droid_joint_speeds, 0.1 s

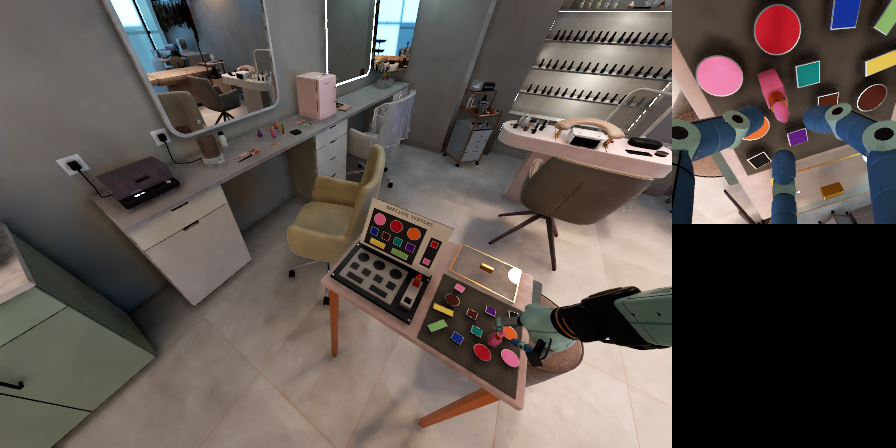R joints 24 17 125 37 27 -87, 405 -121 95, 24 14 -96, 82 50 28, 33, tips 0 -25 147, 21 12 147, -21 12 147. Torso joints 287. Base. Camera 50 235 689, 69 22 -69, 31 -95 0

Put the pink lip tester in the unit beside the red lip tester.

[-0.02, 0.08, 0.01, 0.10, -0.08, -0.10, 0.76, 0.000, 0.000, 0.000, 0.000, 0.000, 0.000, 0.000, 0.000, 0.000, 0.000, 0.000, 0.000, 0.00]
